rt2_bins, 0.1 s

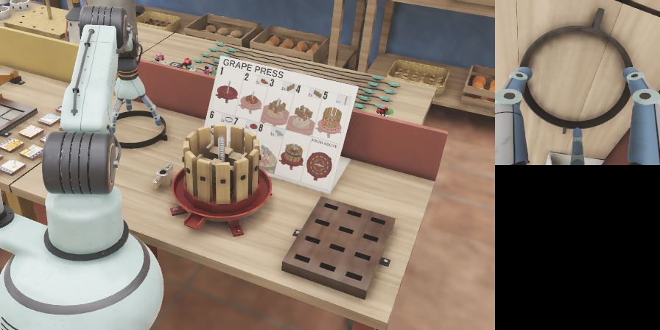R 555 324 45, 0 0 -100, 97 -25 0, 142, tips 0 -82 146, 71 41 147, -71 41 146. Base. Camera -660 -647 946, 74 35 -58, 44 -90 2

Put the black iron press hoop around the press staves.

0 128 128 125 128 128 128 0 128 128 128 128 128 128 128 128 128 128 128 128
